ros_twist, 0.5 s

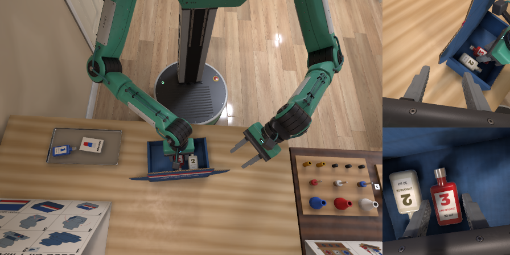R 636 -178 889, 21 0 -98, -2 -100 -1, 49. L 695 14 1077, 30 -57 -76, -88 -47 1, 50. Base. Camera 821 -217 1791, -32 11 -94, 13 99 7

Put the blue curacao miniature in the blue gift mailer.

right_twist: {linear: {x: -0.002, y: -0.002, z: 0.028}, angular: {x: 0.00, y: 0.00, z: 0.00}}
right_gripper: {position: 0.049}
left_twist: {linear: {x: 0.000, y: 0.000, z: 0.000}, angular: {x: 0.00, y: 0.00, z: 0.00}}
left_gripper: {position: 0.050}
cmd_vel: {linear: {x: 0.000, y: 0.000}, angular: {z: 0.000}}
